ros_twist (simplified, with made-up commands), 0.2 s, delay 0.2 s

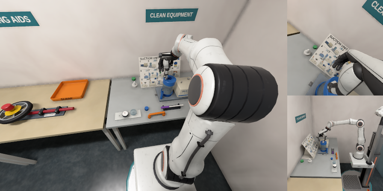R 649 -103 249, 0 0 -100, 100 6 0, 61, tips 21 26 177, 33 108 178, 9 108 178, -14 57 94, -31 56 85. Base. Camera 20 145 691, 67 -9 -74, -14 -99 0

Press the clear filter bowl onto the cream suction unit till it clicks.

twist: {linear: {x: -0.120, y: 0.164, z: -0.088}, angular: {x: 0.00, y: -0.02, z: -0.49}}
gripper: {position: 0.064}
thumb: {thumb_x: 0.000, thumb_y: 0.000, thumb_z: 0.000}
index: {index_x: 0.000, index_y: 0.000, index_z: 0.000}
middle: {middle_x: 0.000, middle_y: 0.000, middle_z: 0.000}
ring: {ring_x: 0.000, ring_y: 0.000, ring_z: 0.000}
little: {little_x: 0.000, little_y: 0.000, little_z: 0.000}
cmd_vel: {linear: {x: 0.000, y: 0.000}, angular: {z: 0.00}}
